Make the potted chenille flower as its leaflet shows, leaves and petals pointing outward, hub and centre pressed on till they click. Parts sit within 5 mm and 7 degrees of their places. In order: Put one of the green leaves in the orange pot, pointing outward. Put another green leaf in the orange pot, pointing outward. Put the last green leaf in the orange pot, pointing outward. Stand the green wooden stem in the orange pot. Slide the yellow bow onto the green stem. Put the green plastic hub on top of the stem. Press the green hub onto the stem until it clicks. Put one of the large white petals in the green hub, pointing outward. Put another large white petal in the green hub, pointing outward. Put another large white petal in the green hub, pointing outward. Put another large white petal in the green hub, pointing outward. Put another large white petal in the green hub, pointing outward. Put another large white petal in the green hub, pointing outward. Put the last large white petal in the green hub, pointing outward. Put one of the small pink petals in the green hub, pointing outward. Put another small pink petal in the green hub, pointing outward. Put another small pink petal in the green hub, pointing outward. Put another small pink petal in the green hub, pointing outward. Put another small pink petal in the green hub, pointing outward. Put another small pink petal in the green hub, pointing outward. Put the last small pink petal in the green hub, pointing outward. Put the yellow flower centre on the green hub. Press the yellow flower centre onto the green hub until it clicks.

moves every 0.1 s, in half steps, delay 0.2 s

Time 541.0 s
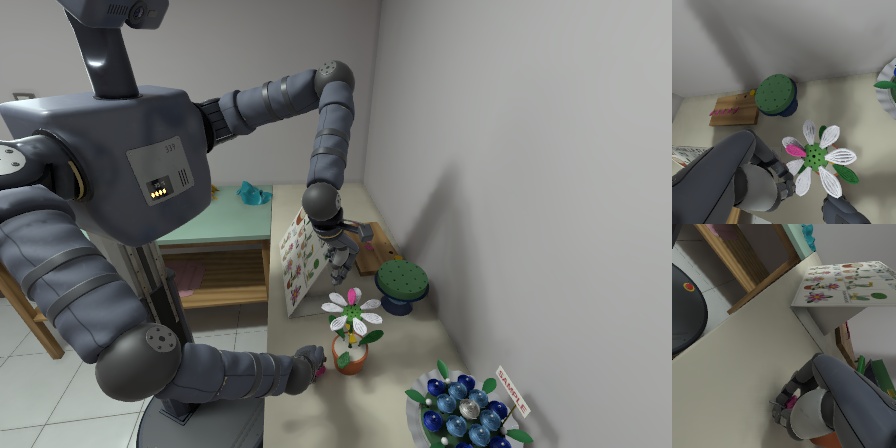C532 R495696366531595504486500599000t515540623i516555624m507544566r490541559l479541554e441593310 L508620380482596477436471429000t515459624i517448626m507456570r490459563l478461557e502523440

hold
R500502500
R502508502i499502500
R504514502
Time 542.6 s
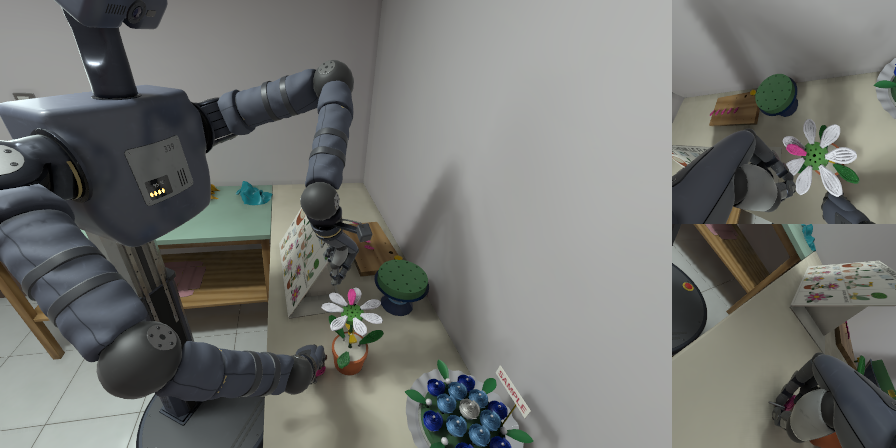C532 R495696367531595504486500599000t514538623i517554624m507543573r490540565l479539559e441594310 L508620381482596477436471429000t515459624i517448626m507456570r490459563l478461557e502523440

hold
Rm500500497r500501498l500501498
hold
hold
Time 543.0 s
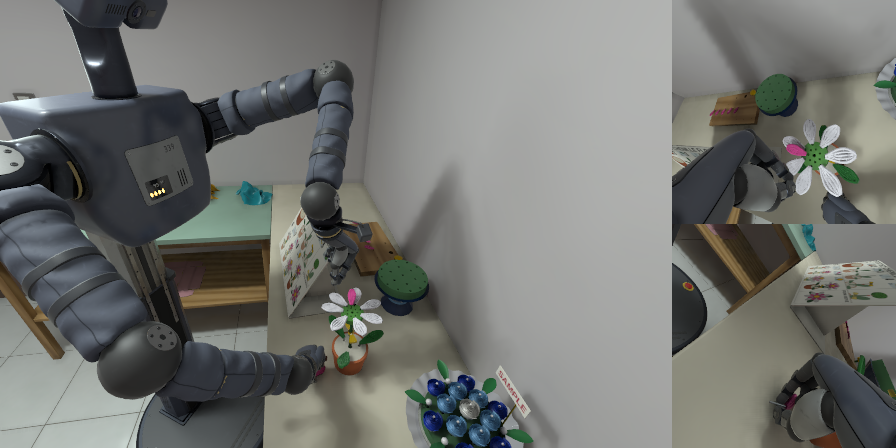C532 R495696367531595504486500599000t514539623i517554623m507544569r490540561l479539556e441594310 L508620381482596477436471429000t515459624i517448626m507456570r490459563l478461557e502523440

Rm500500499r499501499l500501499
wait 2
R502512498
hold
R504510498
R502508498
hold
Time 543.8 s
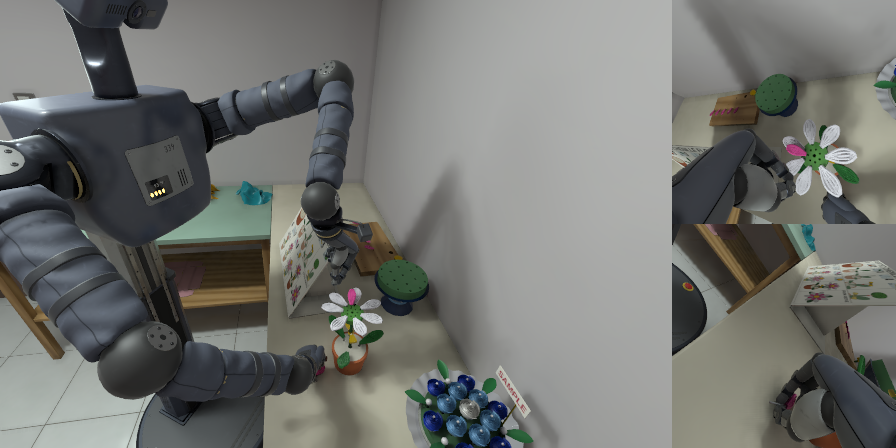C532 R495696367531595505486500599000t514539623i517554623m507544567r490542559l478541554e441594310 L508620381482596477436471429000t515459624i517448626m507456570r490459563l478461557e502523440

hold
R502508498
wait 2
R502500498
R500490498
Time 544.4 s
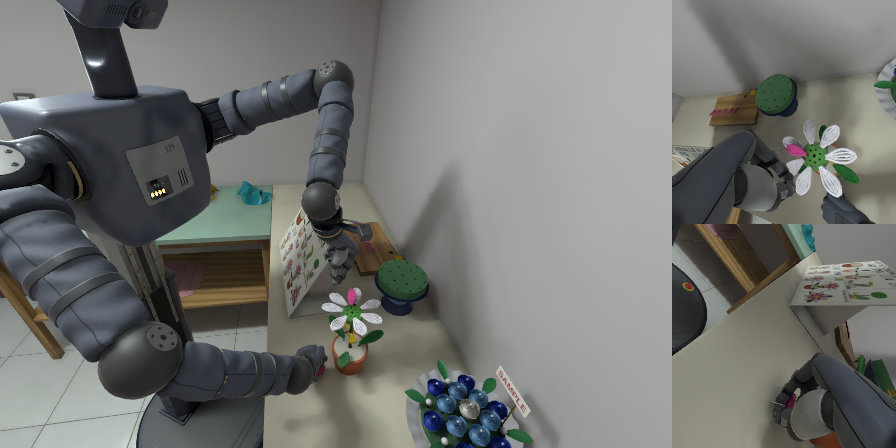C532 R495696367531595505486500599000t514540623i517554623m507544567r490542559l478541554e441594310 L508620381482596477436471429000t515459624i517448626m507456570r490459563l478461557e502523440

R496476498t501501500
R490464499t500499501l501499500
R486460499m500500501l501499501
R486462497r500500501
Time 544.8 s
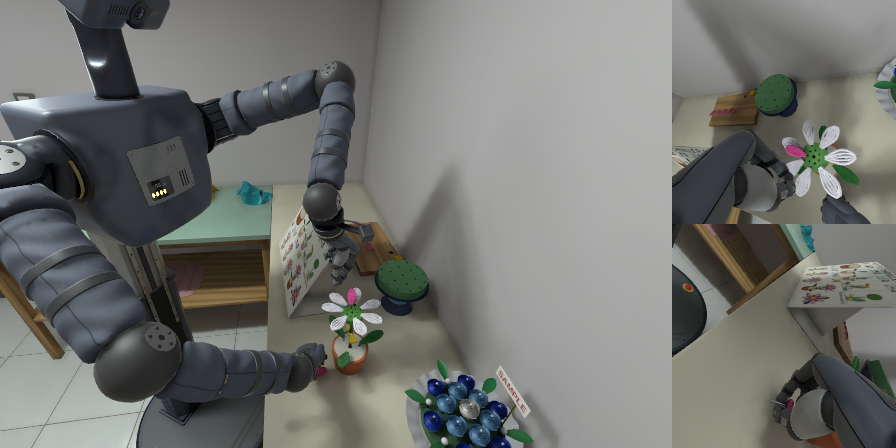C532 R495694366531595504486500599000t515541623i516556624m507544567r490542559l478541554e441591308 L509620380482596477436471429000t515459624i517448626m507456570r490459563l478461557e502523440

R490478499t501502499i500501500
hold
R500500500
hold
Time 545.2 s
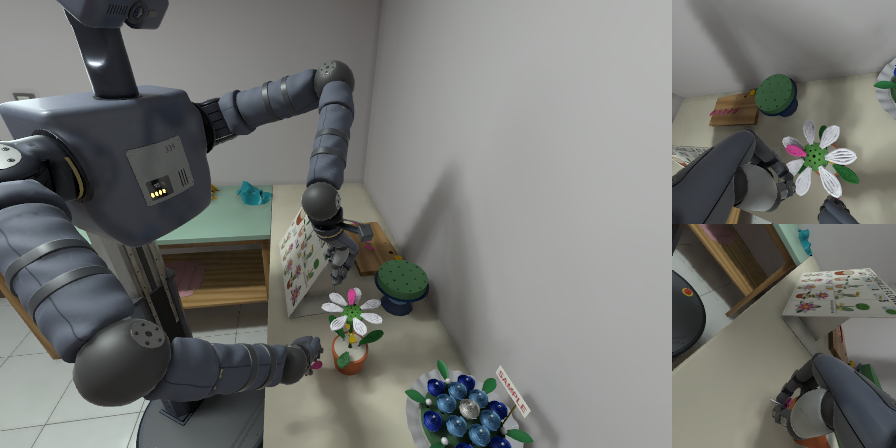C532 R492687366531595504486500599000t515540623i516556624m507544568r490541560l479540555e442584304 L508620380482596477436471429000t515459624i517448626m507456570r490459563l478461557e502523440

Ri500499500
hold
hold
hold
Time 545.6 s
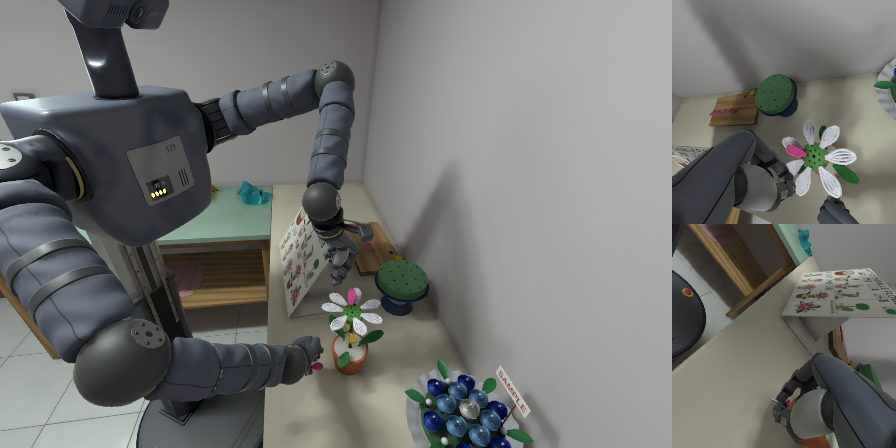C532 R492686366531595504486500599000t515541623i516557624m507544568r490541560l479540555e442584303 L508620380482596477436471429000t515459624i517448626m507456570r490459563l478461557e502523440

R502488496500498498500 Lt500499499i500501499
R501474492502496498500 Lt500506500i499493501m500500502r500501501l501500501
R501460488504494496500 Lt500515500i498485500m500500503r500500502l501500502
R500450484504492496500 Lt500516500i498484500m500500504r500501503l500500502
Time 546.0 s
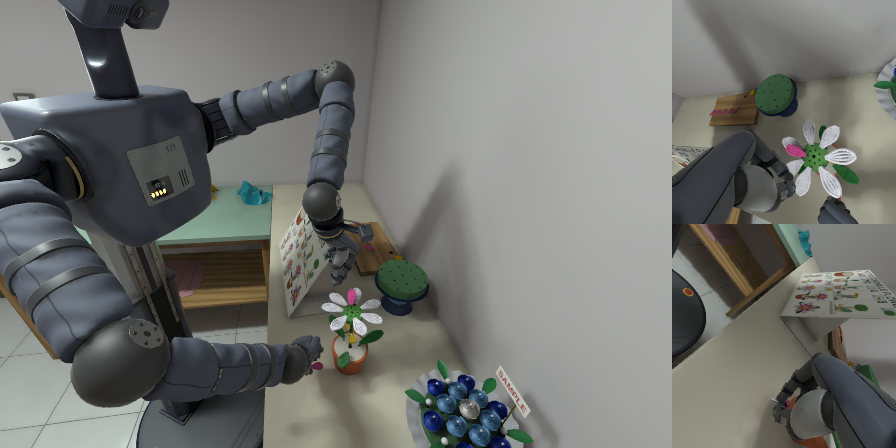C532 R492686366531595504486500599000t515541623i516557624m507544568r490541560l479540555e442583303 L508620380482596477436471429000t515459624i517447626m507456570r490459563l478461557e502523440

R504440479503488494500 Ll500500502
R504438478505486491500
R504440476507484491500
R503442474509482491500 L500498498
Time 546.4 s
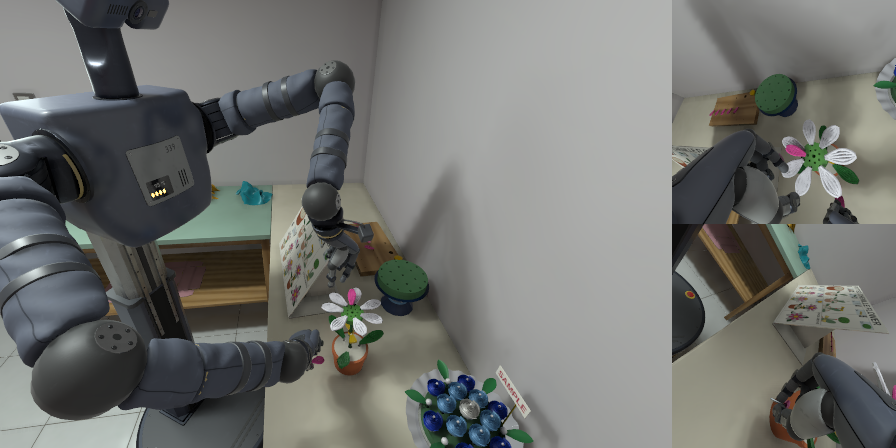C532 R493675362534594509479498598000t515541623i516557624m507544568r490541560l479540555e440576297 L508620380482596477436471429015t515474624i515432626m507456574r490460565l479461559e502523440

R503444470511478487500 L497494486496508498500
R504446465512474485500 L493490475490518497500
R504454465516470484500 L493490467487524495500t500499500
R504462463519466486500 L492490463485526495500
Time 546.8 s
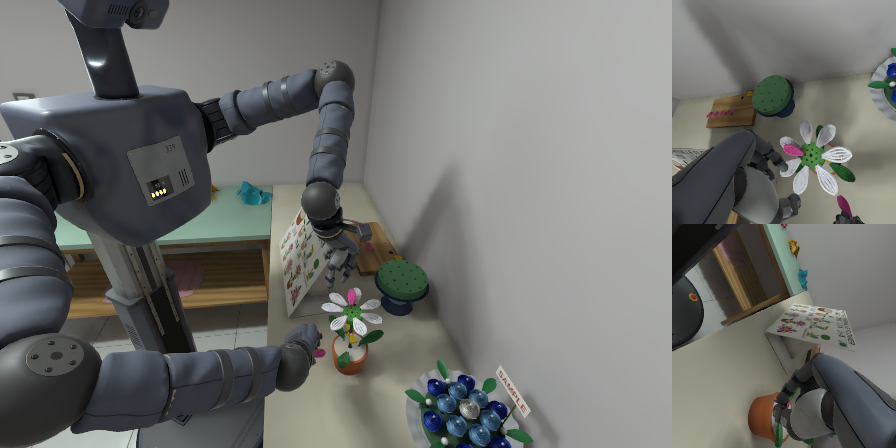C532 R494660356541589522463494593000t515541623i516557624m507544568r490541560l479540555e434572289 L508619378482595476433470432018t515476624i515430626m507456575r490460566l479461560e502522439

R504466465519466486500 L492492461484528498500
R508466465518466484500 L494496460484528498500
R508466465519464486500 L494500460484528498500
R508464465519464488500 L494502460484530500500e502506500
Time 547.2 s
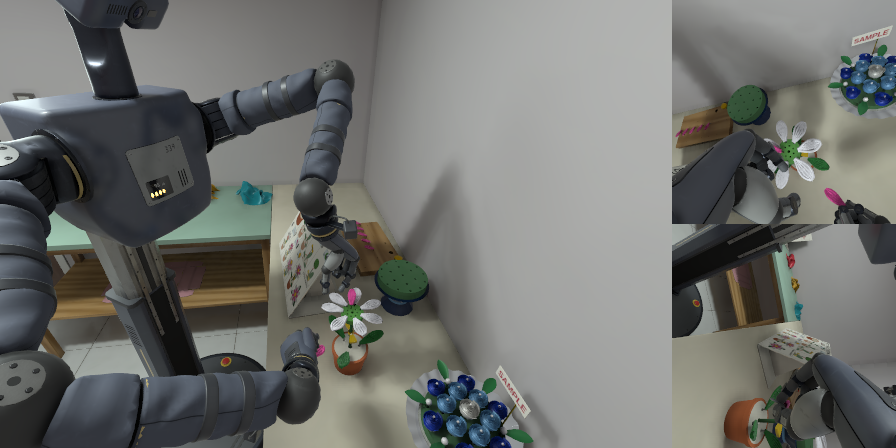C532 R495651349542579544440488579000t515541623i516557624m507544568r490541560l479540555e429575286 L506617370478593469420465451017t515475624i515430626m507456575r490460566l479461560e502522440

R507460467519466490500 L494506460484530500500
R507458469517468490500 L494508462484528500500
R507462473513474493500 L495510466484524502500
R504472481510482495500 L495508472488520501500
